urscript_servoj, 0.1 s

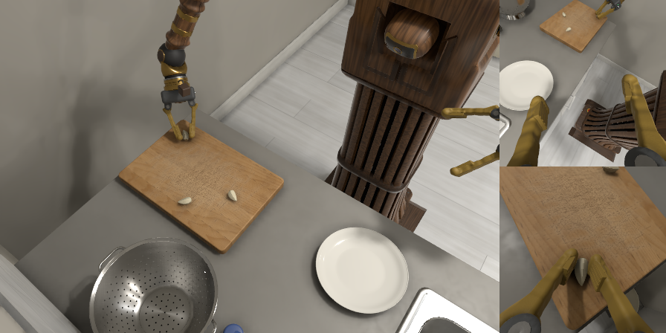R joints 113 28 -16 82 75 -51 37, 535 -396 951, 46 52 -72, 74 -67 0, 16. L joints 172 56 2 133 -10 -27 134, 375 199 1186, 26 -74 -62, -71 -58 39, 100. Torso joints 507. Camera 1003 214 1796, -46 -38 -80, -61 79 -2
servoj([1.9649, 0.4968, -0.2793, 1.4251, 1.3118, -0.8821, 0.6539]) # right
rq_move(215) # right
servoj([3.0006, 0.9855, 0.0262, 2.3158, -0.1684, -0.4677, 2.3310]) # left
rq_move(0) # left
set_torso([0.507])

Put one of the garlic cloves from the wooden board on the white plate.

servoj([2.0074, 0.4889, -0.2972, 1.4515, 1.2991, -0.8832, 0.6686]) # right
rq_move(224) # right
servoj([3.0071, 0.9858, 0.0264, 2.3158, -0.1684, -0.4678, 2.3310]) # left
